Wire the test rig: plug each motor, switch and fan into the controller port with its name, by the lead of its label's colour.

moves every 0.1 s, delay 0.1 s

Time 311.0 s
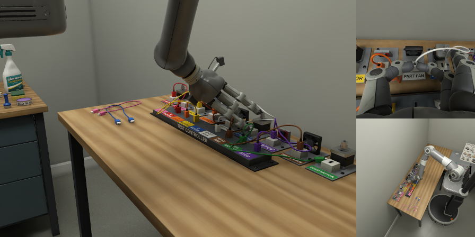C518 R545579509566569529546494411005t500483659i530594676m500512661r470595676e512443445

R501503500499500500500t500512493m500482489
Rm500480488
Rt500513492m500479487
hold
hold
R501505500t500520487i500503499m500470478r500502499
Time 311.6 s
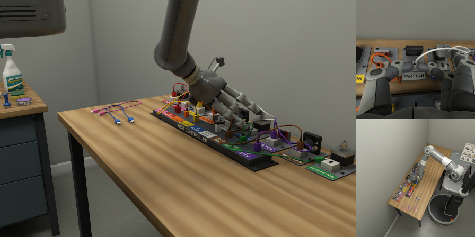C518 R545579509566569529546493411005t500484659i530594676m500512661r470595676e512443445

R502507500501500500500t500526480m500461466
R502507500t500527480i500501499m500460465r500501500
R502507500i500499500r500499501
R501507500i500498501
hold
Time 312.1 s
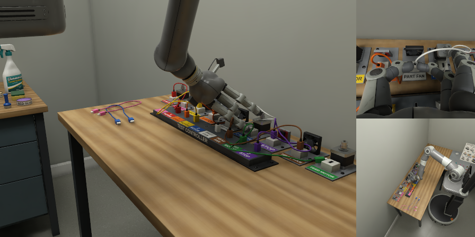C518 R545580509566569530546494411005t500484659i530596676m500512661r470596676e512444445

R502507500
hold
hold
R503511500501500501500
R503514500
